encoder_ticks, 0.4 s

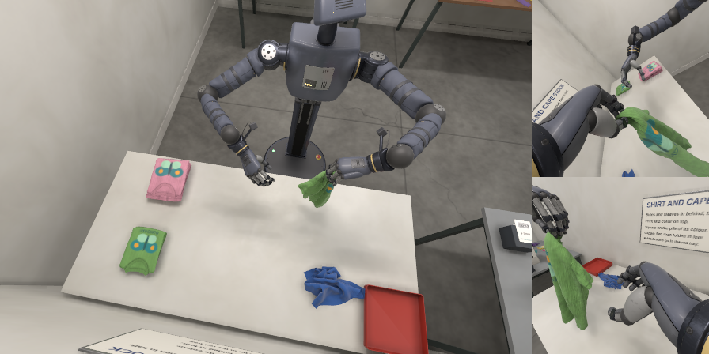R joints 54 54 -46 103 91 -44 28, 579 -142 407, -2 70 -71, 94 26 22, 51, tips 15 14 124, 21 80 125, 4 80 125, -13 80 122, -27 82 109. L joints 97 38 -79 76 128 -67 -45, 594 89 509, 4 -27 -96, -15 95 -27, 2, tips 17 -40 123, 21 -57 125, 5 -57 124, -13 -53 122, -27 -55 109. Torso joints 823. Base. Camera 1002 -98 1298, -41 -6 -91, -16 99 1
2657,2667,1521,3221,3080,1544,2365,51,15,14,124,21,80,125,4,80,125,-13,80,122,-27,82,109,3155,2479,1148,2908,3501,1285,1536,2,17,-40,123,21,-57,125,5,-57,124,-13,-53,122,-27,-55,109,823,0,0,2048

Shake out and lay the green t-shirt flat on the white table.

2672,2656,1518,3214,3083,1524,2406,52,15,14,124,21,79,125,4,80,125,-13,80,122,-27,82,109,3147,2453,1163,2864,3520,1234,1479,0,17,-49,120,21,-51,123,5,-56,123,-13,-54,122,-27,-56,109,823,0,0,2048
